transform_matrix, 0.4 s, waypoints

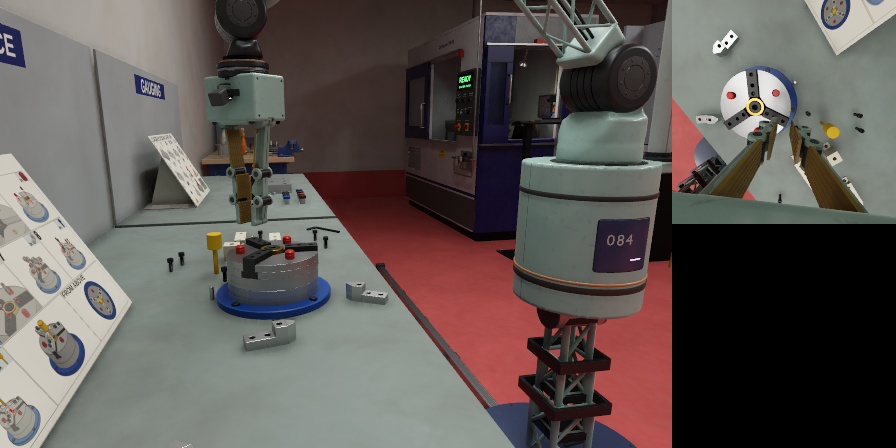R 131 -785 146, 1 0 -100, -66 -75 -1, 25. Camera 977 -755 307, -96 15 -22, 15 99 -1
matrix: 0.753 -0.658 0.007 0.131 -0.658 -0.753 0.002 -0.785 0.004 -0.006 -1.000 0.146; gripper: 0.025

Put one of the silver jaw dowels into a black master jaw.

matrix: 0.654 -0.756 -0.003 0.062 -0.756 -0.654 0.000 -0.797 -0.002 0.002 -1.000 0.104
